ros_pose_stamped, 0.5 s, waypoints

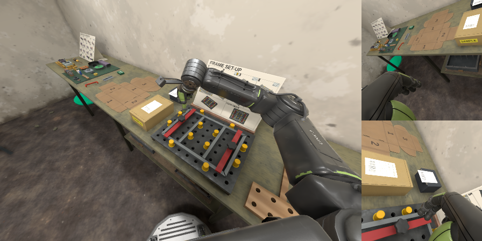R 547 -100 1042, 0 0 -100, 100 -2 0, 61, tips 15 9 124, 24 85 125, 6 84 125, -10 40 66, -21 39 59. L 303 432 1178, 0 0 -100, -100 0 0, 96, tips 15 12 123, 21 -106 124, 4 -106 125, -13 -107 122, -28 -104 102. Base. Head -10 45. Camera 102 -12 1392, 70 -13 -71, -18 -98 0
right_pose: {position: {x: 0.5471, y: -0.1003, z: 1.0420}, orientation: {x: 0.713, y: 0.701, z: 0.000, w: 0.002}}
right_gripper: {position: 0.0607}
right_thumb: {thumb_x: 0.0146, thumb_y: 0.0089, thumb_z: 0.1239}
right_index: {index_x: 0.0241, index_y: 0.0847, index_z: 0.1250}
right_middle: {middle_x: 0.0063, middle_y: 0.0843, middle_z: 0.1250}
right_ring: {ring_x: -0.0099, ring_y: 0.0404, ring_z: 0.0662}
right_little: {little_x: -0.0214, little_y: 0.0389, little_z: 0.0595}
left_pose: {position: {x: 0.3028, y: 0.4315, z: 1.1785}, orientation: {x: 0.707, y: -0.707, z: 0.000, w: 0.000}}
left_gripper: {position: 0.0960}
left_thumb: {thumb_x: 0.0151, thumb_y: 0.0120, thumb_z: 0.1231}
left_index: {index_x: 0.0211, index_y: -0.1057, index_z: 0.1242}
left_middle: {middle_x: 0.0040, middle_y: -0.1062, middle_z: 0.1253}
left_ring: {ring_x: -0.0125, ring_y: -0.1069, ring_z: 0.1215}
left_little: {little_x: -0.0281, little_y: -0.1044, little_z: 0.1022}
base: {forward: 0.0000, left: 0.0000, turn_left: 0.000}
head: {pan: -0.176, tilt: 0.784}

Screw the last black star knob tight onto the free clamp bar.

right_pose: {position: {x: 0.4378, y: -0.0846, z: 1.0538}, orientation: {x: 0.586, y: 0.810, z: -0.002, w: 0.002}}
right_thumb: {thumb_x: 0.0142, thumb_y: 0.0087, thumb_z: 0.1239}
right_middle: {middle_x: 0.0064, middle_y: 0.0842, middle_z: 0.1248}
right_ring: {ring_x: -0.0099, ring_y: 0.0403, ring_z: 0.0656}
right_little: {little_x: -0.0207, little_y: 0.0391, little_z: 0.0591}
left_pose: {position: {x: 0.3028, y: 0.4315, z: 1.1786}, orientation: {x: 0.707, y: -0.707, z: 0.000, w: 0.000}}
base: {forward: 0.0002, left: 0.0000, turn_left: 0.000}
head: {pan: -0.175, tilt: 0.784}
